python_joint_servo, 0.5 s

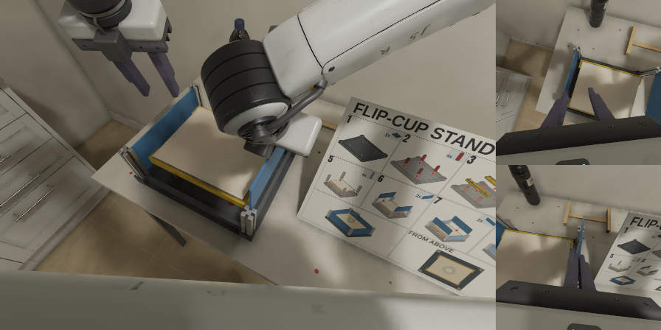R joints 123 4 -114 117 -95 81 -47, 427 -47 998, 51 -24 -83, -42 -91 0, 3. L joints 117 45 -106 107 -86 79 -120, 506 201 1049, 29 0 -96, 0 -100 0, 50. Torso joints 375. Base. Head 3 56. Camera 141 4 1331, 56 3 -83, 5 -100 0
right.servo_j([2.139, 0.078, -1.991, 2.035, -1.654, 1.412, -0.818])
right.gripper.move(0.003)
left.servo_j([2.045, 0.791, -1.853, 1.870, -1.498, 1.384, -2.086])
left.gripper.move(0.050)
torso.move(0.375)
base.move(0.000, 0.000, 0.000)
head.move(0.052, 0.979)

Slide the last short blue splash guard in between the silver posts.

right.servo_j([2.126, 0.072, -2.002, 2.036, -1.670, 1.406, -0.806])
right.gripper.move(0.000)
head.move(0.051, 0.978)
